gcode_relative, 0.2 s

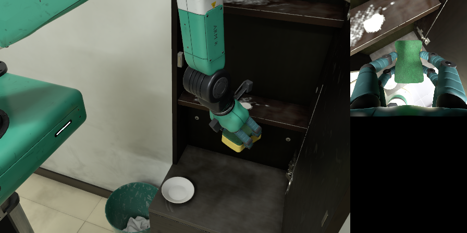R 435 428 861, 28 48 -83, 87 -49 1, 46, tips 18 -31 147, 18 31 147, -18 34 147, -18 -33 147. Camera 502 -217 1394, -29 74 -61, 93 37 0

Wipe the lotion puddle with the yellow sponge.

G91 G1 X-7.9 Y35.6 Z29.2 A0.2 B-0.6 C-1.0 S42.1
